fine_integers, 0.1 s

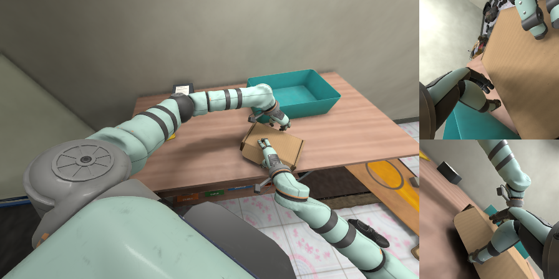R 439 43 860, 44 32 -84, 69 48 55, 81, tips 15 -7 103, 18 89 104, 3 90 105. L 601 35 864, 34 1 -94, -4 100 0, 25, tips 13 -20 104, 18 -58 105, 3 -58 105. Base. Head 33 50. Camera 116 42 1365, 45 35 -82, 54 -84 -6
43867,4267,85975,12832,24743,7425,8060,1500,-703,10316,1798,8935,10415,325,8988,10540,60104,3491,86356,-593,27888,79,2507,1267,-2048,10441,1788,-5829,10518,319,-5801,10493,0,0,0,5780,8680

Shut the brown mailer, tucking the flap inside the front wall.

44145,4108,85302,12255,23717,8969,8060,1395,-567,10338,1791,8860,10458,320,8920,10536,60083,3437,86176,-573,27899,106,2521,1286,-1977,10441,1777,-5889,10523,321,-5795,10496,7,0,-4,5764,8678
